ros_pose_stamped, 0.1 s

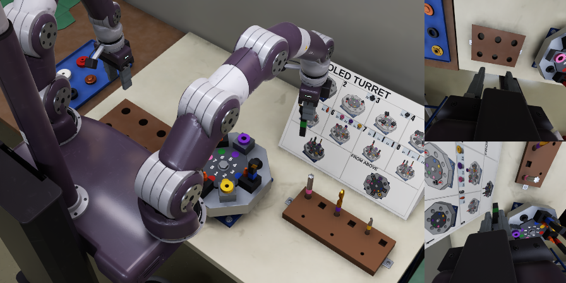R 577 -182 220, -1 -1 -100, -93 -37 1, 16. L 331 272 258, 0 0 -100, 1 -100 0, 45. Base. Camera -343 -682 1362, 46 43 -77, 64 -76 -4
right_pose: {position: {x: 0.5773, y: -0.1816, z: 0.2201}, orientation: {x: 0.828, y: -0.561, z: 0.000, w: 0.007}}
right_gripper: {position: 0.0164}
left_pose: {position: {x: 0.3313, y: 0.2723, z: 0.2579}, orientation: {x: 1.000, y: 0.003, z: -0.001, w: 0.001}}
left_gripper: {position: 0.0448}
base: {forward: 0.0000, left: 0.0000, turn_left: 0.000}

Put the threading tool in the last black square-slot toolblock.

right_pose: {position: {x: 0.5570, y: -0.1181, z: 0.2211}, orientation: {x: 0.713, y: -0.701, z: -0.001, w: 0.002}}
right_gripper: {position: 0.0074}
left_pose: {position: {x: 0.3313, y: 0.2726, z: 0.2578}, orientation: {x: 1.000, y: 0.003, z: -0.001, w: 0.002}}
base: {forward: 0.0000, left: 0.0001, turn_left: 0.000}
